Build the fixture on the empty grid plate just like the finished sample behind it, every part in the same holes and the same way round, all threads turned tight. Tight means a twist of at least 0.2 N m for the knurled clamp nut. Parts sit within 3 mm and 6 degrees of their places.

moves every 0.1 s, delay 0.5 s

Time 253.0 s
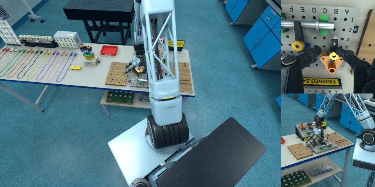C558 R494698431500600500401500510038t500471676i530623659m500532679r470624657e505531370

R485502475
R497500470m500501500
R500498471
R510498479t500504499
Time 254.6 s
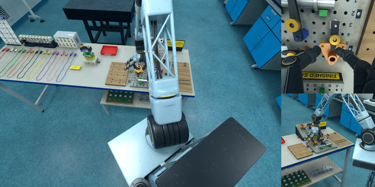C558 R492698440500600500401500511032t500470676i530623658m500526678r470624657e504534373

R500501500500459500500
R500500500500473500500
R500501500
hold
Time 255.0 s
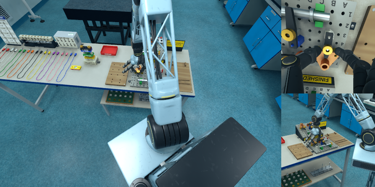C558 R490699434500600500401500487032t500471676i530623658m500527678r470624657e505532372

hold
hold
R501500500500500500500t500502500i500502498m500498500
R501500500t500505500m500495500
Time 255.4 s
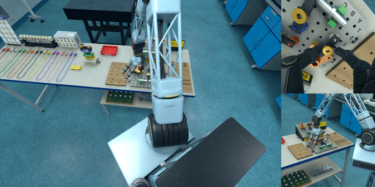C558 R490699434500600500414500450032t500471676i530623658m500527678r470624657e511533373

Rt500505500m500495500
R500499499500502500500t500505500i500502498m500495500
R500499499500510500500t500505500m500495500
R500500500500519500500t500501500m500499500
R500500500500524500500t500508497i500501499m500488495r500497502
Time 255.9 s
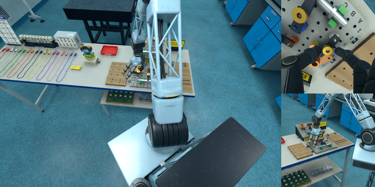C558 R490699434500600500413500450029t500473676i530623659m500525678r470624657e511533373

R500500500500526500500t500515494i500498502m500477490r500493506
R500500500500526500500t500521491i500494505m500469485r500492506
R500499500500526500500i500492506r500492506e484500496
R500499500500525500500i500491506m500469486r500492506
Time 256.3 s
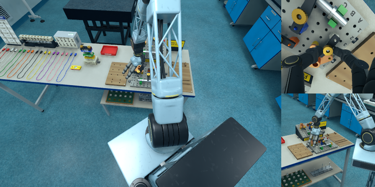C558 R490699434500600500408500462022t500476676i530622660m500522679r470624657e509533372

R500499500500525500500t500520492i500494504r500492505
R500499500500525500500i500498501m500470486r500492505
R500499500500526500500i500502499r500492505
R500499500500526500500r500492505
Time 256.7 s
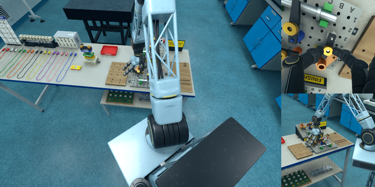C558 R490699434500600500400500493018t500478675i530618663m500520677r470617663e504533371

R500499500500526500500r500492505
R500499500500526500500i500502498r500491504
R500499499500524500500
R500499499501516500500r500495502
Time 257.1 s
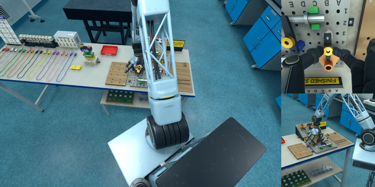C558 R490699434500600500404500527018t500478675i530604673m500520677r470608669e499533370

hold
R500500500500500500500
R500500500
hold
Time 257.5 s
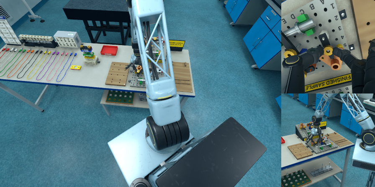C558 R490699434500600500419500559019t500478675i530606672m500520677r470598675e495533369

hold
hold
Rt500518493i500506497m500472488
R500501500t500508497i500503499m500487495
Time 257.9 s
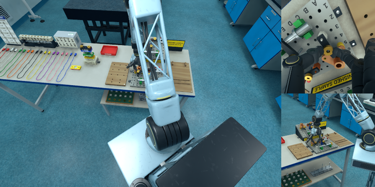C558 R491699434499600500424499565019t500478675i530602674m500520678r470595676e495533369

Rt500499500i500499500m500499500
Ri500497502m500501500
R500499500
R500497500t500499500m500500499
R500491500t500498500i500506496m500501500r500505498
R500484499t500494500i500508495m500505500r500510495
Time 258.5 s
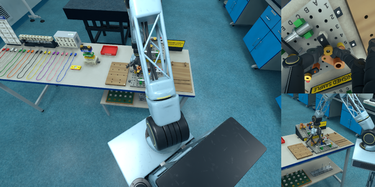C558 R490699434499600500424499565021t500477676i530604673m500521678r470595676e495533370

R500472499t500490500i500512492m500510500r500516491
R501462499t500489500i500517488m500511500r500516490
R501449499t500488500i500511492m500512500r500515490
R503440498t500488500m500511500r500512492
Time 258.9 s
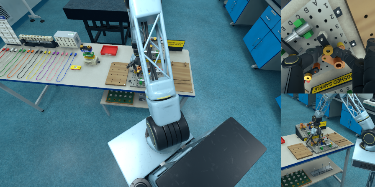C558 R490698434499600500424499565025t500475676i530602674m500523678r470595676e495532368

R505433496t500488500i500505495m500512500r500509494
R508434491t500488500i500505495m500512500r500507495
R516443483t500488500m500512500
R525457475499500499500t500487500i500509492m500512500
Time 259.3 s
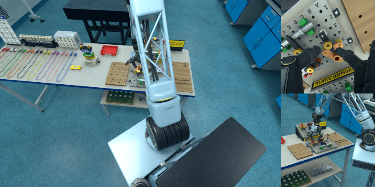C558 R491683433499600501424499565046t500464676i530616664m500534678r470613665e497524359

R529482473t500487500m500512500r500502498
R525503477t500490500m500509500
R514511486i500504496m500506500
hold
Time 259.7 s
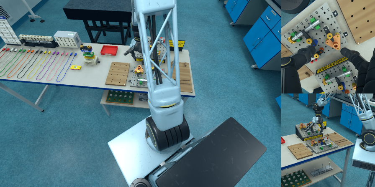C558 R493660431499600501424499565070t500453676i530617663m500546678r470623658e502512342

hold
Ri500504496
hold
R501500500
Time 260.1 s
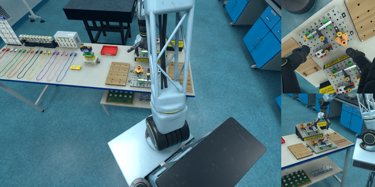C558 R503654421500600501424499565096t500440676i530623658m500559678r470623659e507508334

hold
Ri500504496
hold
hold
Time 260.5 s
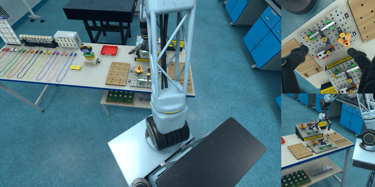C558 R504655421500600500424500565099t500438676i530622660m500560678r470623659e507508334

hold
hold
hold
hold
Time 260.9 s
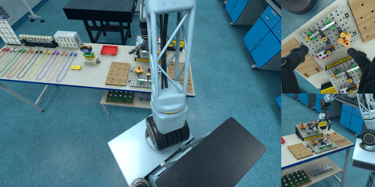C558 R504655421500600500424500565099t500438676i530622659m500560678r470623659e507508334

hold
hold
hold
hold
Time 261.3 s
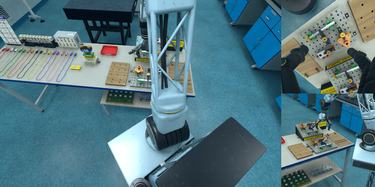C558 R504655421500600500424500565099t500438676i530622659m500560678r470623659e507508334

done
